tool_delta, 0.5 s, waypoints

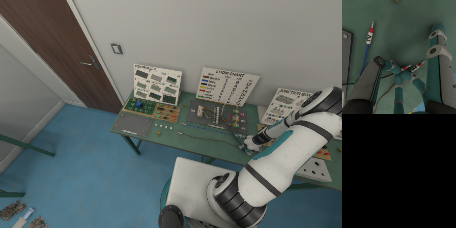R 548 903 300, 1 100 4, -69 4 -72, 4, tips 0 -9 133, 102 -33 139, 7 9 134, -6 8 134, -99 -32 140. Base. Camera 1760, 0 83 55, 100 0 0

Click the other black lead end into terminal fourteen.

R491494466499497465496t500504497i501500500m497496497r503496496l506502503 B500500500
